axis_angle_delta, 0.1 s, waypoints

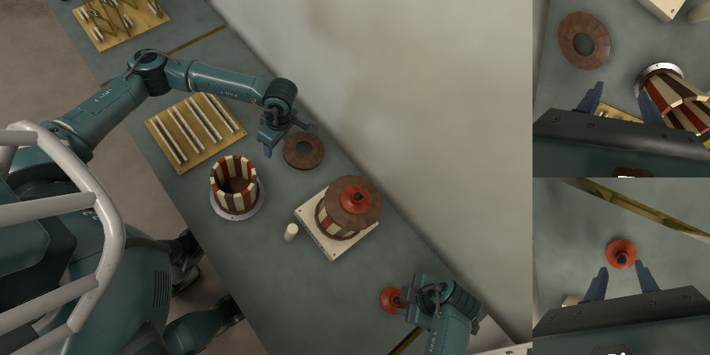R 548 -392 74, 0 0 -100, -84 -54 0, 47. L 517 124 156, 0 0 -100, -96 -29 0, 61. Base. Camera 256 -169 871, 24 30 -93, 81 -58 2

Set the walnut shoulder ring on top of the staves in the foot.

right position: 0.0 0.0 0.0
left position: 5.9 -0.2 -6.9; rotation: -0.01 -0.03 -1.00 19.1
base: 0.0 0.0 0.0
